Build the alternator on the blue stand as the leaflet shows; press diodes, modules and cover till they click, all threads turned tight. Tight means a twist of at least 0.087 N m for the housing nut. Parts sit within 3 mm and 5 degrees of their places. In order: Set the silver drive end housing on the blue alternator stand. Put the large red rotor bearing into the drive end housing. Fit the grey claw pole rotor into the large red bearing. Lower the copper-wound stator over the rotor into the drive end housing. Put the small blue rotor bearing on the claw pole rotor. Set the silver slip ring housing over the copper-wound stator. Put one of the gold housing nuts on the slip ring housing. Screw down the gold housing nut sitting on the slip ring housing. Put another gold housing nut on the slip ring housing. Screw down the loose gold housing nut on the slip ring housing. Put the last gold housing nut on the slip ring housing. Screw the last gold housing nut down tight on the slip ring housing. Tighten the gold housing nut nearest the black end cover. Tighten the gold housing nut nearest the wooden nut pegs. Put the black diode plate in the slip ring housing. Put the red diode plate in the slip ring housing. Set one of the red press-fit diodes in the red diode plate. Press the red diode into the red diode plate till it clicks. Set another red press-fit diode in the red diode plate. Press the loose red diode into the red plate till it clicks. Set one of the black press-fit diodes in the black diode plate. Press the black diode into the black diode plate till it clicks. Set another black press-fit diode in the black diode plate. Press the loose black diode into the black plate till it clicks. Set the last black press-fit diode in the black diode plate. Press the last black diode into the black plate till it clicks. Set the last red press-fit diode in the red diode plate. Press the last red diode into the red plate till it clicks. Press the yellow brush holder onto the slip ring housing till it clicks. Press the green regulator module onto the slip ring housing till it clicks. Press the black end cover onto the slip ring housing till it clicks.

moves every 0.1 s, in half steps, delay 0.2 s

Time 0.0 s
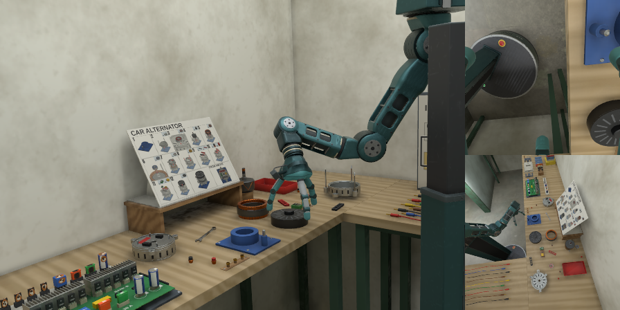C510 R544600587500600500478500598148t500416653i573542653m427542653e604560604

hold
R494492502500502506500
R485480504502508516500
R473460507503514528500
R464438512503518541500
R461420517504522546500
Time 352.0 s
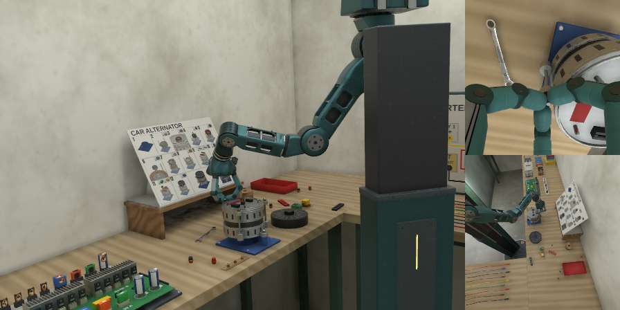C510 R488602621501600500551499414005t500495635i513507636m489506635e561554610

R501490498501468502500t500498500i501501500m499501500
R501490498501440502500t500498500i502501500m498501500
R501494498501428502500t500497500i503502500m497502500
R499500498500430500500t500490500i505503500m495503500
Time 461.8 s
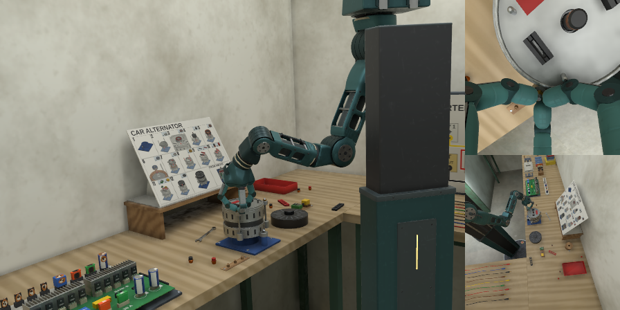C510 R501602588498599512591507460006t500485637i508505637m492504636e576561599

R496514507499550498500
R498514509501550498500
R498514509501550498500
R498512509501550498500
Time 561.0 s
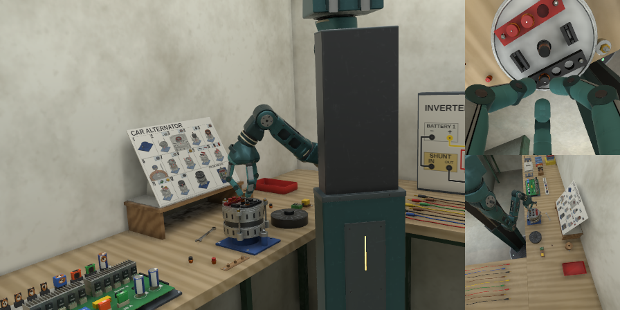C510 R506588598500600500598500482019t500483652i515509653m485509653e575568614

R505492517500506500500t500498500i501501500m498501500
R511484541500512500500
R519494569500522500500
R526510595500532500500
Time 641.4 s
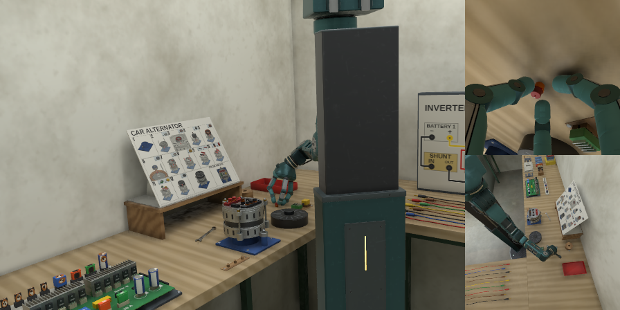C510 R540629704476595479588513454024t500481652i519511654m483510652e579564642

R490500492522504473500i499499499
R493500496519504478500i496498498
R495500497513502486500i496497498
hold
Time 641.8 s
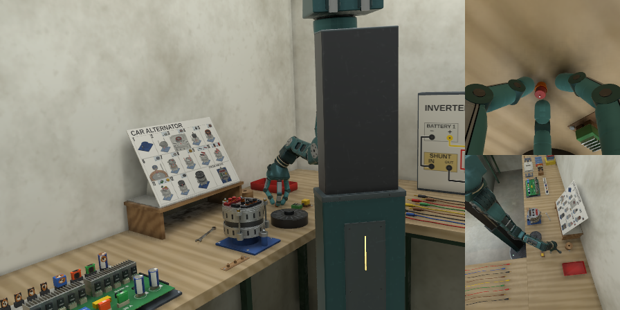C510 R538629703496600496588502453025t500481652i521512654m483510652e577567634

Ri498499499
hold
hold
hold
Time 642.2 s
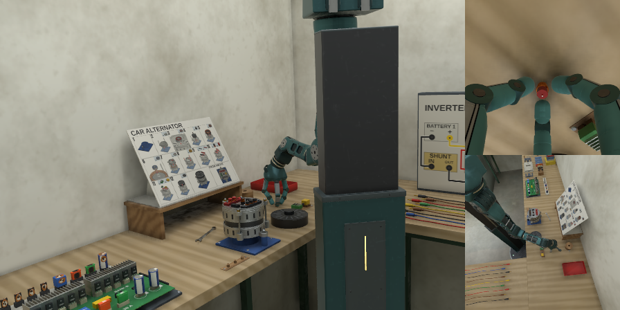C510 R538629703500600500588500453023t500481652i517510653m483510652e577567633

Rt500503500i498499500m502499500
Rt500505500i496498500m504498500
Rt500505500i496498500
Rt500505500i496497500m504498500
Rt500505500i495497500m504498500
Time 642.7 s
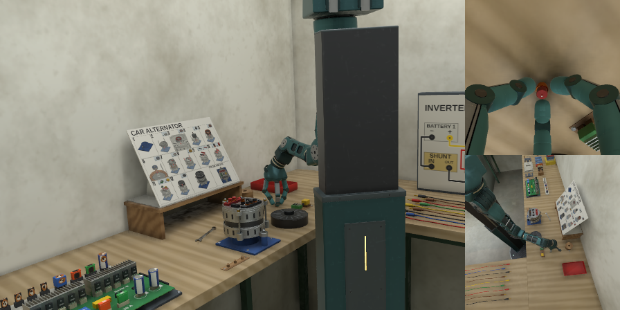C510 R538629703500600500588500453017t500484653i515509653m485508652e577567633

Rt500505500m504498500
Rt500500499i495497500m501500500
Rt500503498i496498497m505497497
R500500500t500508496i491495494m510494494
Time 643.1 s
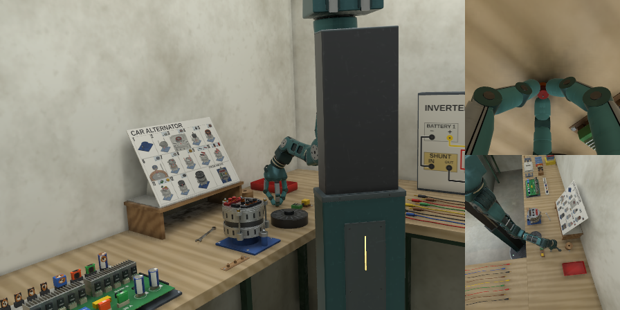C510 R538629703500600500588500453010t500488653i512507653m488507653e577567633

Rt500512494i487493491m515492491
hold
hold
hold
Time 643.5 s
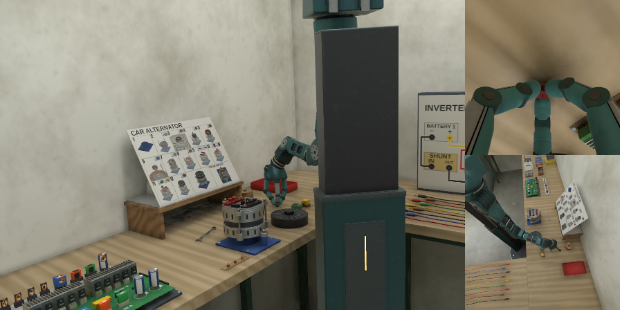C510 R538629703500600500588500453008t500489652i510506652m489507652e577567633

hold
R500496500
R500492500
R500490500
R500486500
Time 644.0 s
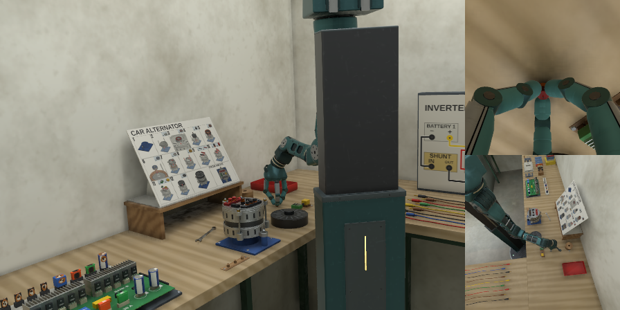C510 R538628703500600500588500453007t500489652i510506652m489507652e577567633

R500476500
R500464500
R500440500
R500418500
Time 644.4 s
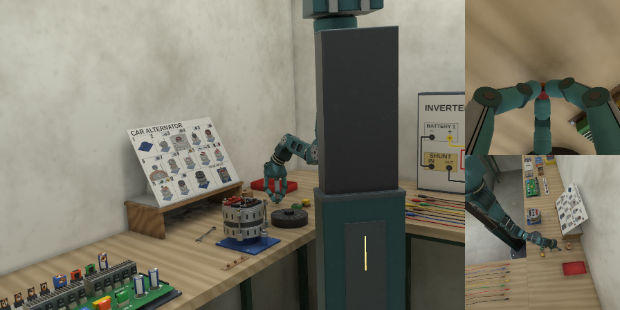C510 R538624703500600500588500453007t500489652i510506652m489507652e577567633

R500404500
R500402500
R501420502
R500446500
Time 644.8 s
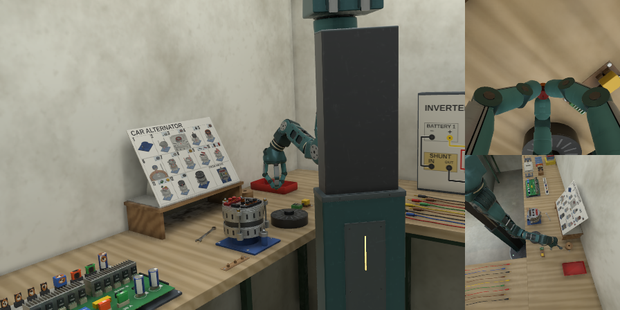C510 R538606703500600501588501453007t500489652i510506652m489507652e576566635

R500474500
R500492500
hold
hold
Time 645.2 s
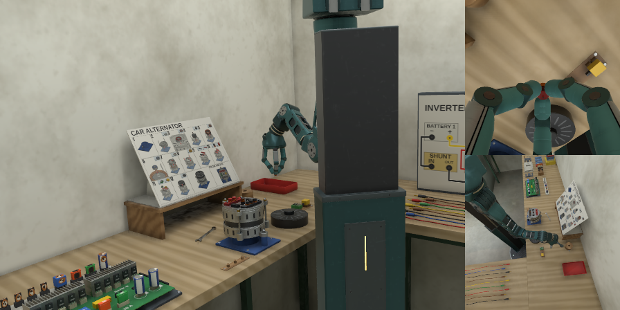C510 R538596703500600500588500453007t500489652i510506652m489507652e575565638

B500500501
B500500510
B500500526
R498500501 B500500544
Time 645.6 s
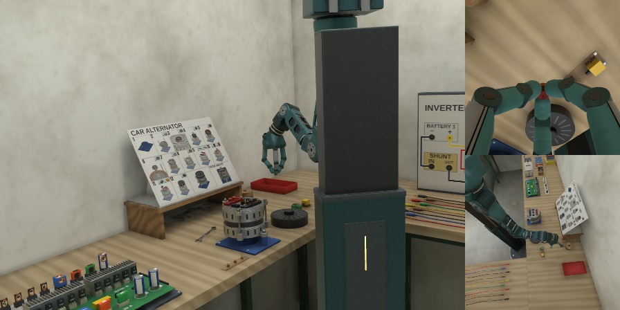C510 R537596703500600500589500453007t500489652i510506652m489507652e575565638

R496500499 B500500557
B500500563
B500500562
B500500555
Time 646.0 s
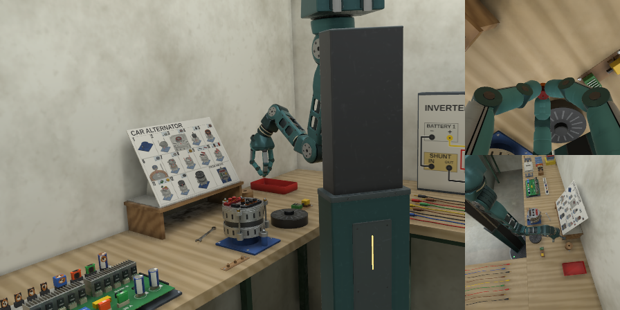C510 R521596694500600500595500468007t500489652i510506652m489507652e568565636

R502500499 B500500542
B500500524
R502500501 B498500510
B492500514
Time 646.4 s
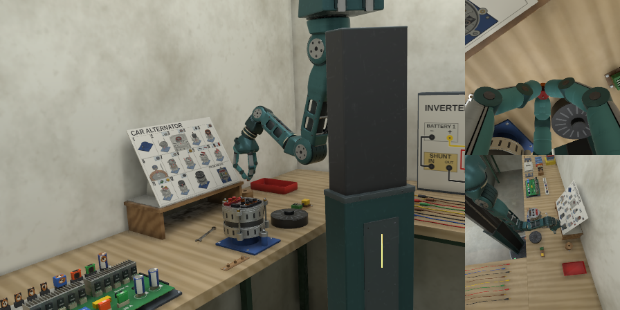C510 R509596685500600500598500481007t500489652i510506652m489507652e563565634

B482500531
B473499549
B467498560
R501496489 B464498564
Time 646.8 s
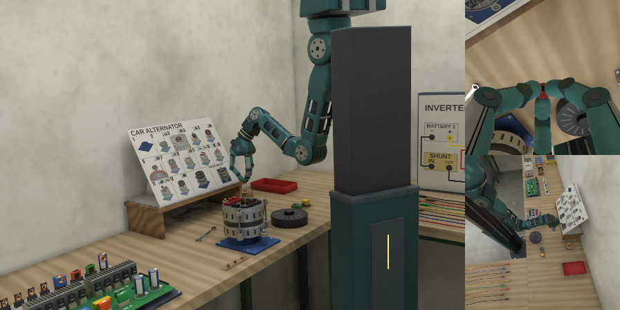C510 R504597673500600499599500489007t500489652i510506652m489507652e563565625

R501498496 B465498562
B469498555
B476499543
B485499525
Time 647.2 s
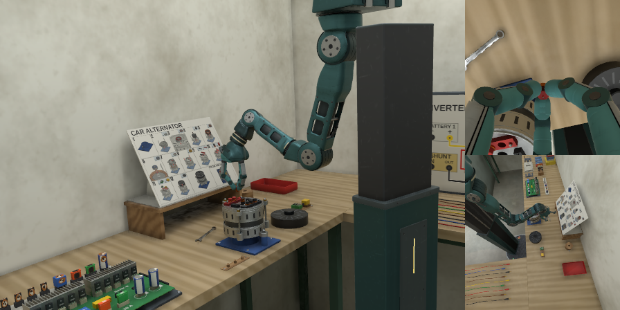C510 R498596641500600500600500508007t500489652i510506652m489507652e564565607

hold
R498502507
hold
hold
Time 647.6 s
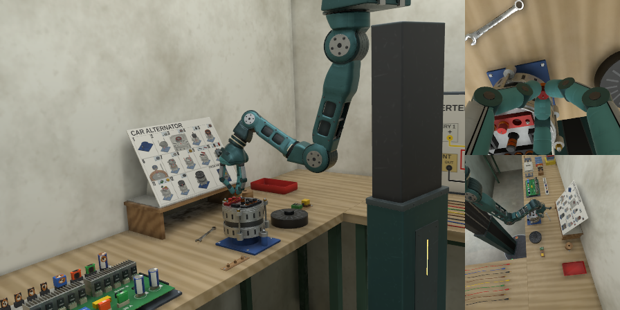C510 R498596634500600500599500512007t500489652i510506652m489507652e565565603

hold
hold
hold
hold
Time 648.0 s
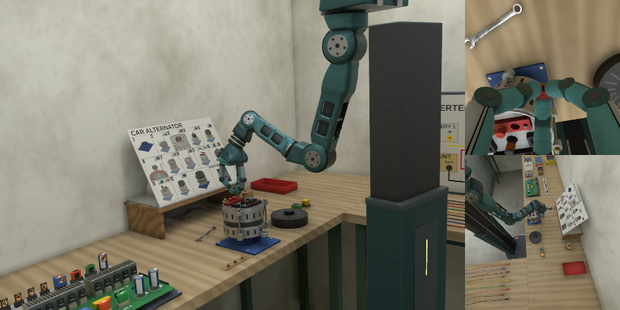C510 R498596635500600500599500512007t500489652i510506652m489507652e565565603

hold
R500480494500502500500
R502460477500504500500
R504468445500512500500
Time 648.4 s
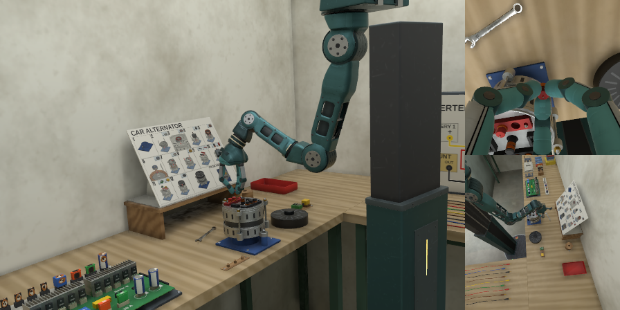C510 R498595635500600500599500512007t500489652i510506652m489507652e565565603

R507490417500518500500
R506506424500516500500
R503512449500510500500
R502508477
